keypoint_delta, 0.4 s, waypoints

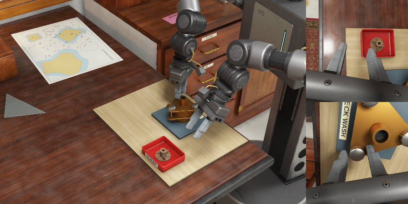R 112 966 1296, 0 100 0, -48 0 -88, 35. L 134 884 994, -51 83 -23, -41 0 91, 37. Base. Camera 1065, 1 62 79, 100 -1 0

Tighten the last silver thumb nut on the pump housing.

R500500500466499487534499513 L500500500 B500500500
